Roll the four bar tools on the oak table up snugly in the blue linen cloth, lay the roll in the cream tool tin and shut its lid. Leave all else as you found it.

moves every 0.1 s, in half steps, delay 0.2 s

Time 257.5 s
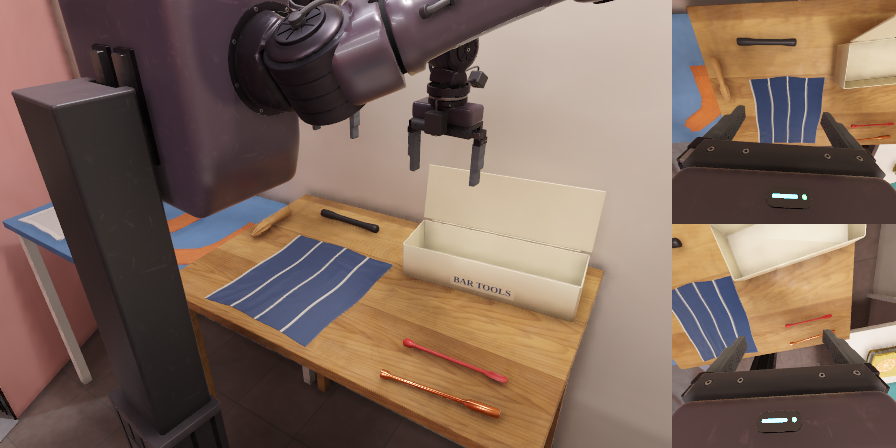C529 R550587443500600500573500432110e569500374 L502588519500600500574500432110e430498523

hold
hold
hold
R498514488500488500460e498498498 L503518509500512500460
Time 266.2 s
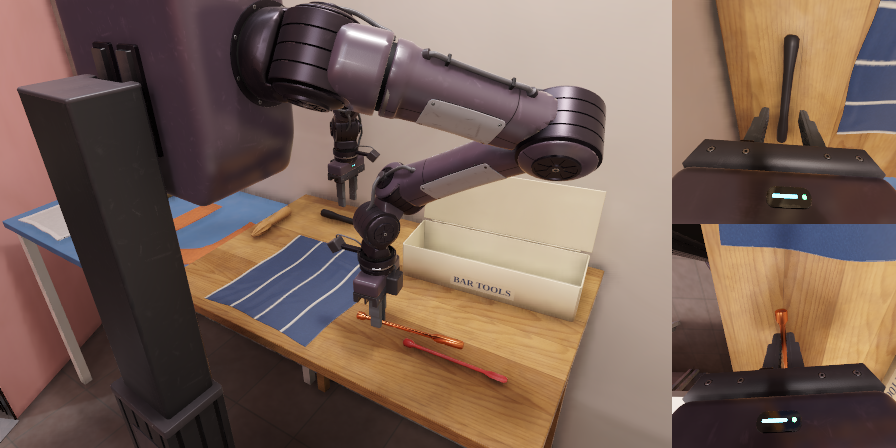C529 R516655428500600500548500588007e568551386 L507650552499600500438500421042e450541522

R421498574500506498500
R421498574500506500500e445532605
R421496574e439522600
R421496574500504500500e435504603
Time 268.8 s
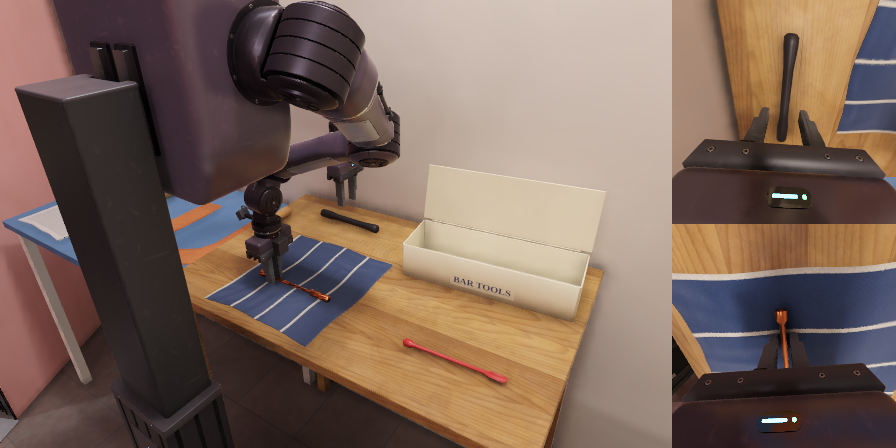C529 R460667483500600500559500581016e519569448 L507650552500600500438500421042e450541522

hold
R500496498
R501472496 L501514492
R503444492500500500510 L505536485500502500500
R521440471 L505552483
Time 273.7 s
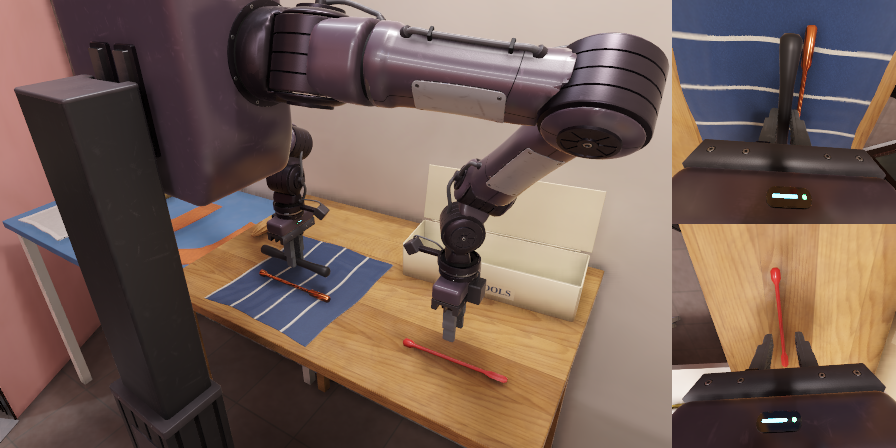C529 R550651411500600500555500583031e564532355 L472655477500600501441501419017e433549528

L489550482e506530485
L495536495500500498510
L496516499500500498509
hold
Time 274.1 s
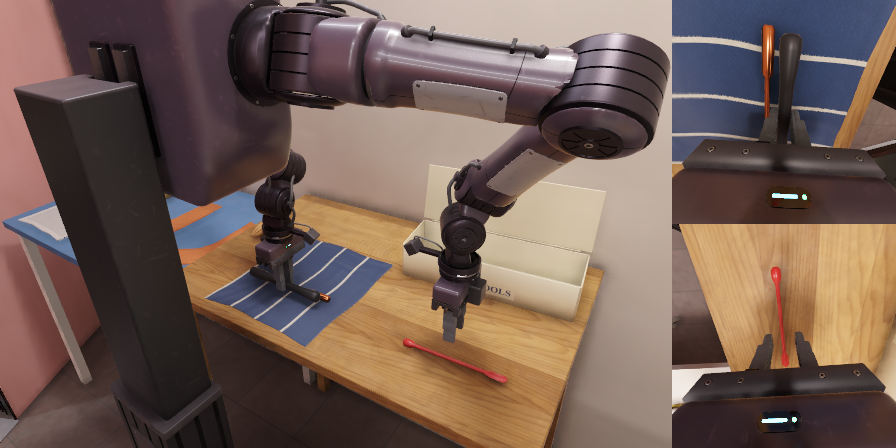C529 R551651411500600500555500583031e564532355 L468663469499600500441500419017e434555524

hold
hold
hold
hold
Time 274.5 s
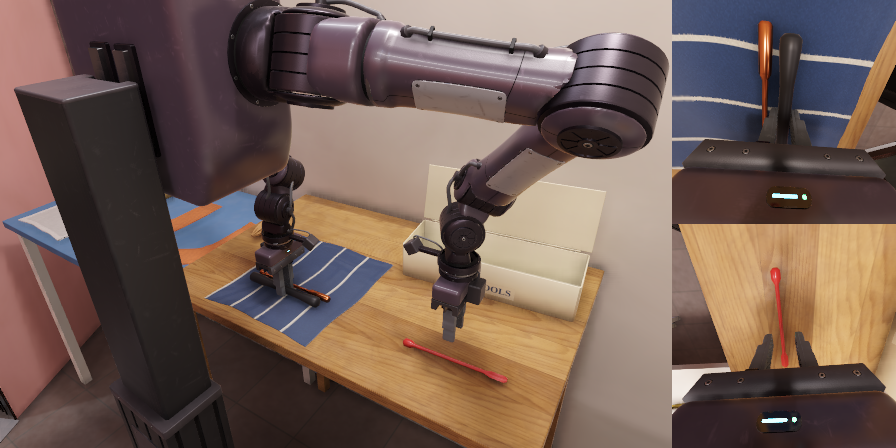C529 R550651411500600500555500583031e564532355 L468665469500600500441500419026e434557524

L496500499
hold
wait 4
R498498502 L500500502
hold
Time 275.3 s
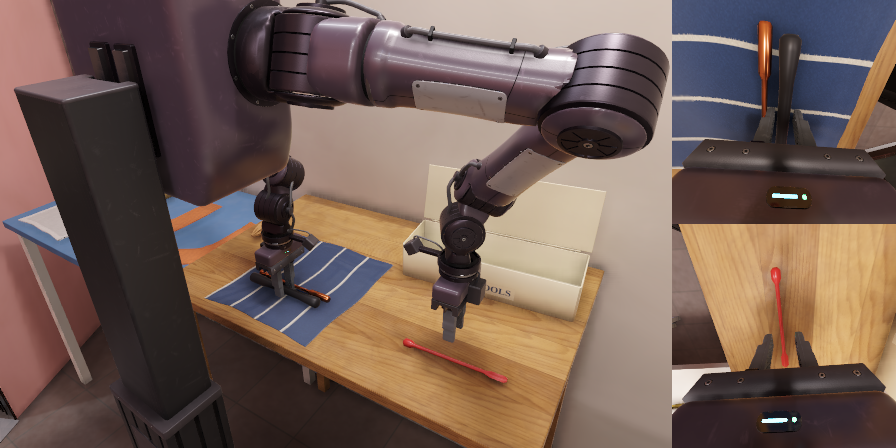C529 R550651411500600500555500583031e564532355 L468665469500600500441500419026e434557524

L500500500
hold
hold
R499520494 L494464501
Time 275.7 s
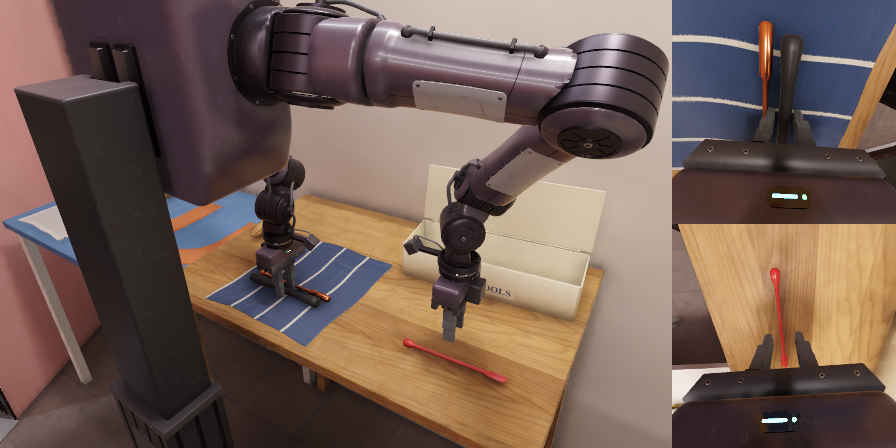C529 R551651412500600500555500583031e564532356 L468666469500600500441500419026e434557524

R502544488 L485432508
R500556488 L453440527
R499558494500500500487 L422460544e424454534
R496548497 L405474552e388462531
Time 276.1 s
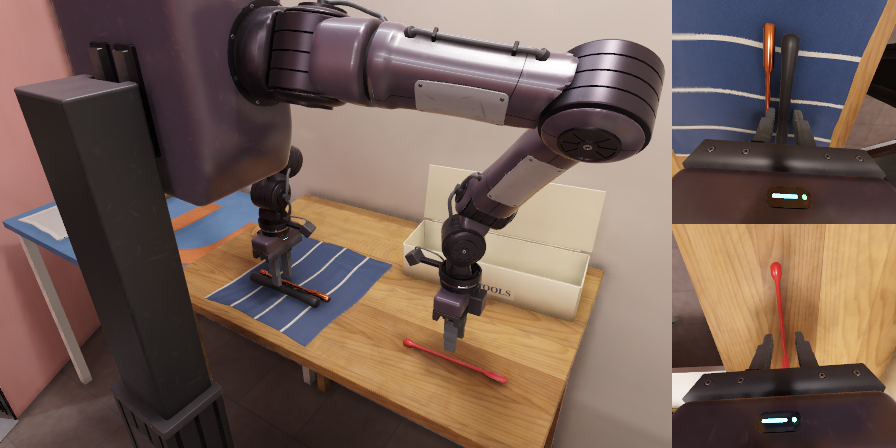C529 R551657410500600500555500583031e565534358 L466656471501600500441500419026e432553526

R496532499500500498469 L402480553e358474516
R498514500 L400482553e337478496
L401482551e328476472
R499500496 L403482551e337462456
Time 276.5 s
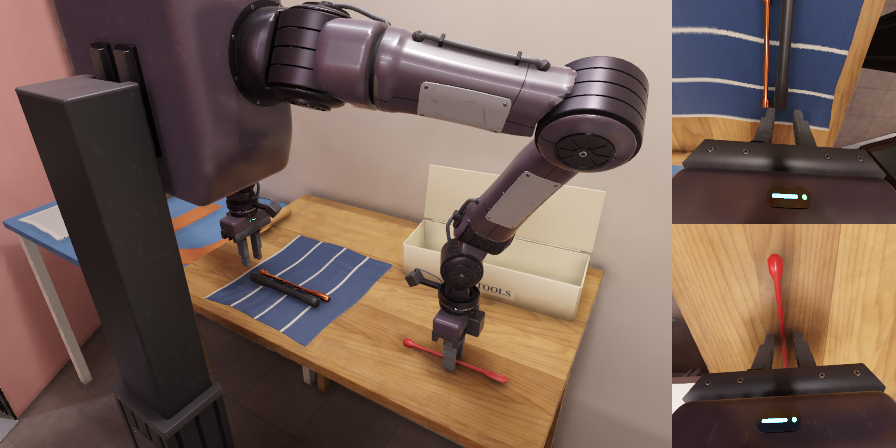C529 R551667410500600500555500583020e566538363 L446651482500600500441500419026e408545533

L407482552e350458437
L418486546
L433490536
L464492521
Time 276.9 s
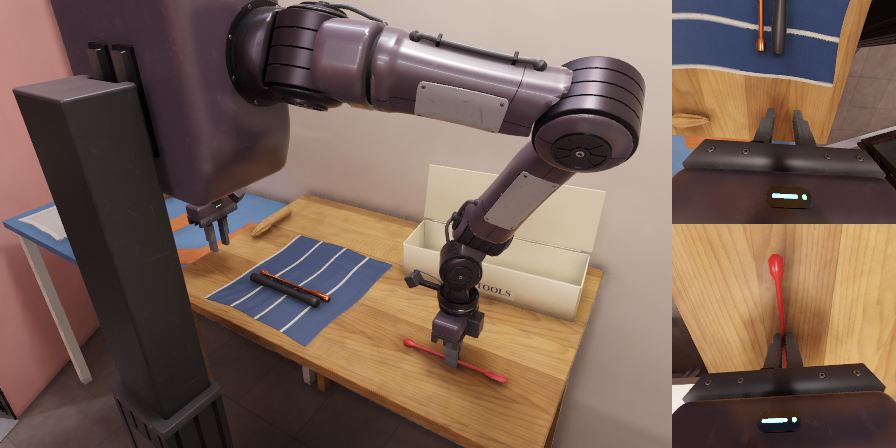C529 R551667410500600500555500583006e566539364 L424647495500600500441500419026e365535520

R500494500
R500474500
R500454500
R498448500 L496500497
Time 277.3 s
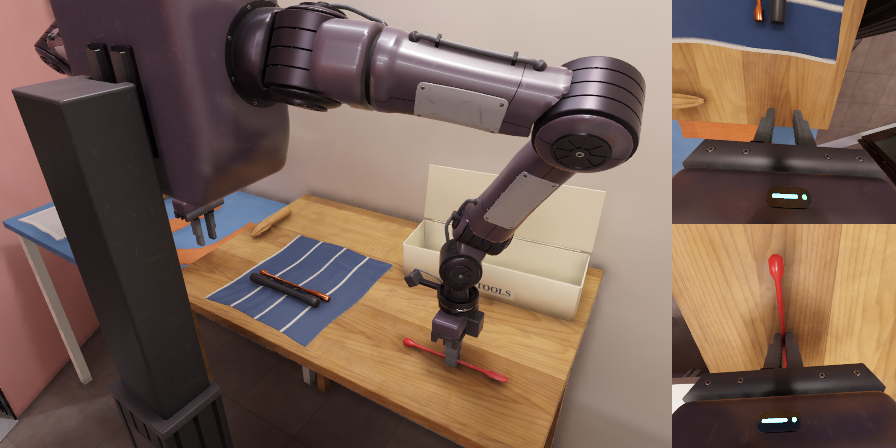C529 R551665410500600500555500583006e566538362 L419646498500600500441500419026e359533516

R496454497
R498472498
hold
R500498500
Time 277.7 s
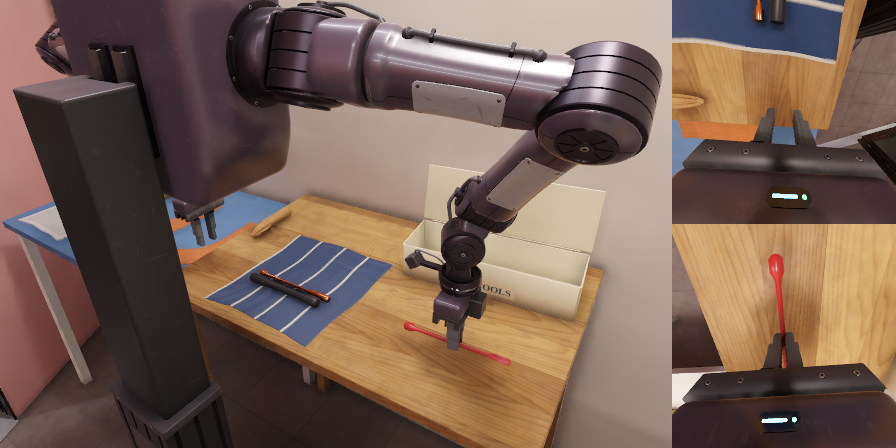C529 R551656410500600501555499583006e564534357 L419646498500600500441500419026e359532516

hold
hold
hold
R499500496
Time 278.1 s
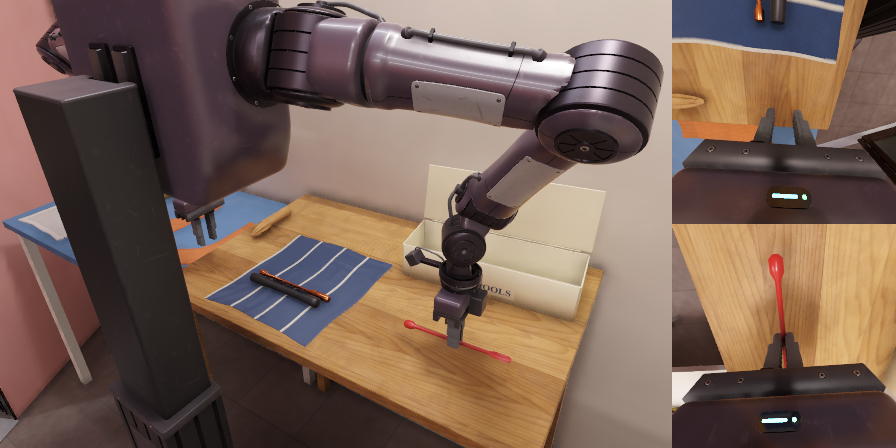C529 R551656410500600500555500583006e564534356 L419646498500600500441500419026e359533516

hold
L498500498
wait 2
R474498520 L506500513500510500520
R449498542 L516502529500524500500
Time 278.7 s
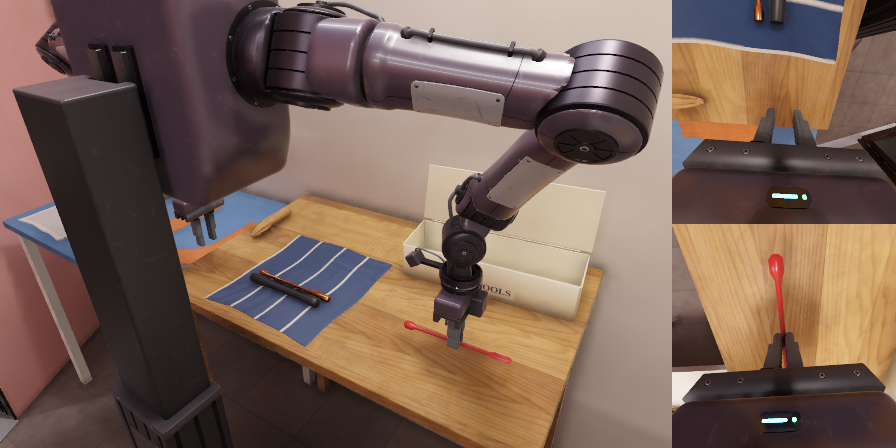C529 R551656409500600500555500583006e564534356 L419646498500600500441500419026e359533516

R434498558500502500500 L522502542500532500500
R426498567e523530587 L525502549500534500500
R420500568e519534598 L524504550500536500500
R420498566e510536603 L523504548500538500500
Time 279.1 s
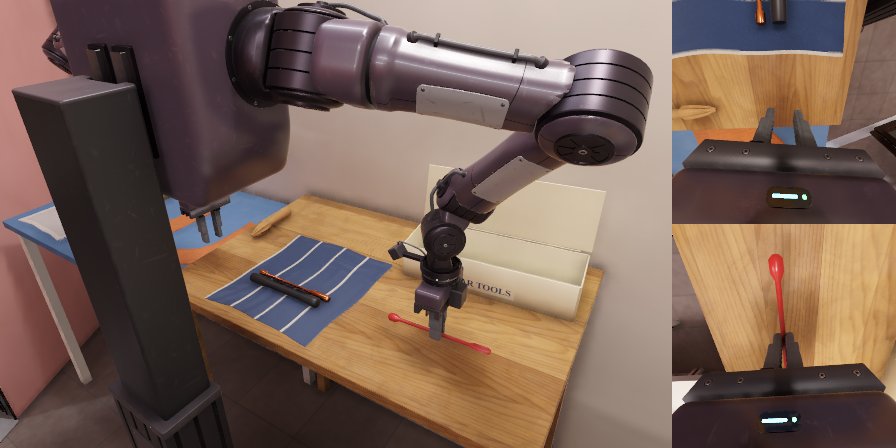C529 R540656420500600500556500583006e568539370 L423646505500600500427500432041e364533519

R421498564500502500500 L523502546502538500500
R423498565 L523502544502536500500
R423498565 L525502545500536500500
R422498567 L527502547500536498500
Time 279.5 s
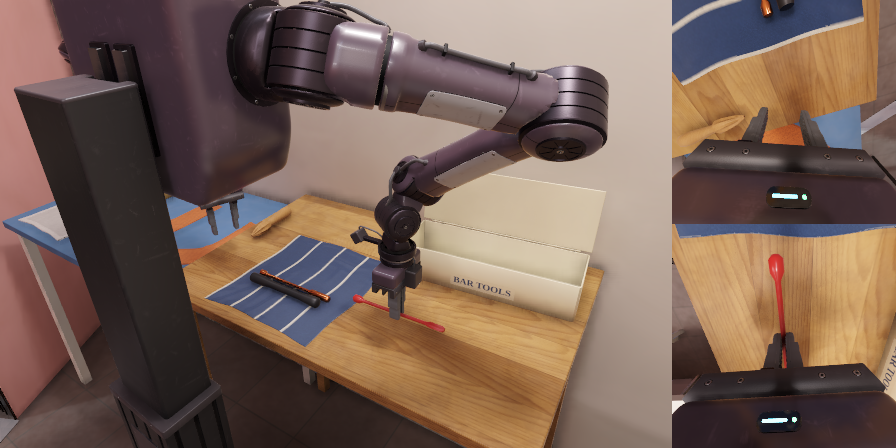C529 R525656433500600500557500582006e570545387 L428647515500600500412500452046e368534522

R422498567e463534603 L525502549500536498500
R422498567500502500500e456532598 L523502546500536500500
R424498567e449528591 L525502545500536500500
R423498565e444524586 L525502545502536500500
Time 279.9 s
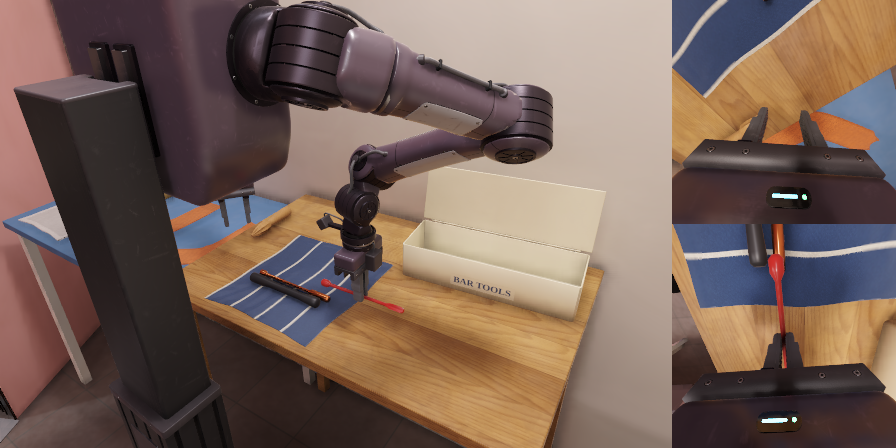C529 R506655450500600500557500582006e561556415 L435648527500600500402500482046e375534527

R423498563e439522579 L525502545502538500500
R425498563502502500500e434518572 L525500545500538500500
R425500565 L527500547500536500500
R427504563 L525502547500536500500
